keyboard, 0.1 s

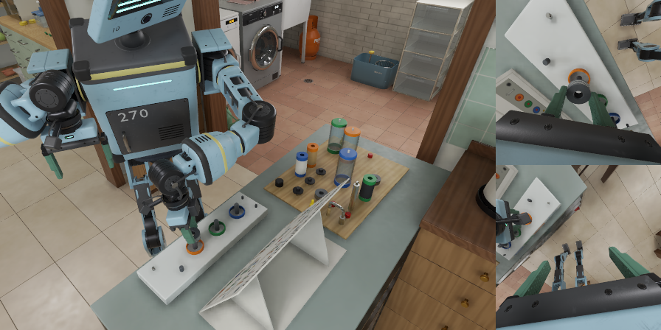R -415 516 640, 0 100 0, -94 0 -33, 110. L -172 727 607, 17 99 0, 1 0 100, 43. Base. Camera 1650, -1 63 78, 100 2 0

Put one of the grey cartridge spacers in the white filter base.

L> f8 x12
